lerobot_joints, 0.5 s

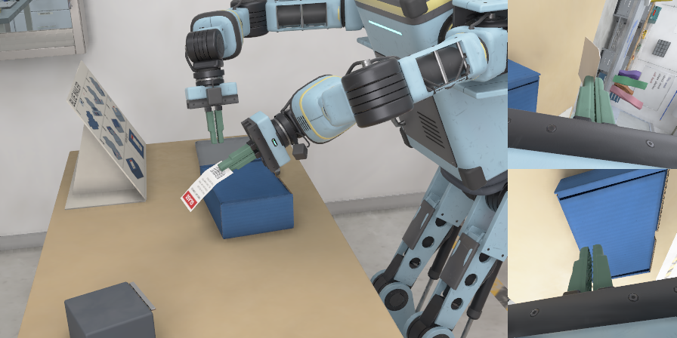R joints 110 27 -91 90 96 -75 -28, 527 -65 963, -1 25 -97, -100 0 1, 4. L joints 110 32 -114 122 11 -89 21, 551 137 969, 91 8 -41, 41 4 91, 0. Torso joints 448. Base. Camera 809 1463 1487, -22 -91 -36, -97 25 -5
{"right_j1.pos": 109.8, "right_j2.pos": 27.1, "right_j3.pos": -90.8, "right_j4.pos": 89.6, "right_j5.pos": 95.7, "right_j6.pos": -75.5, "right_j7.pos": -28.2, "right_grip.pos": 4, "left_j1.pos": 110.5, "left_j2.pos": 32.4, "left_j3.pos": -113.7, "left_j4.pos": 122.2, "left_j5.pos": 11.1, "left_j6.pos": -88.6, "left_j7.pos": 21.1, "left_grip.pos": 0, "t1.pos": 448.2, "forward.pos": 0.0, "left.pos": 0.0, "turn_left.pos": 0.0}

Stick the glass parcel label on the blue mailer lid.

{"right_j1.pos": 109.7, "right_j2.pos": 27.1, "right_j3.pos": -90.8, "right_j4.pos": 89.5, "right_j5.pos": 95.7, "right_j6.pos": -75.4, "right_j7.pos": -28.3, "right_grip.pos": 6, "left_j1.pos": 105.3, "left_j2.pos": 15.0, "left_j3.pos": -111.7, "left_j4.pos": 124.0, "left_j5.pos": 11.7, "left_j6.pos": -105.1, "left_j7.pos": 24.5, "left_grip.pos": 0, "t1.pos": 448.3, "forward.pos": -0.1, "left.pos": 0.0, "turn_left.pos": 0.0}
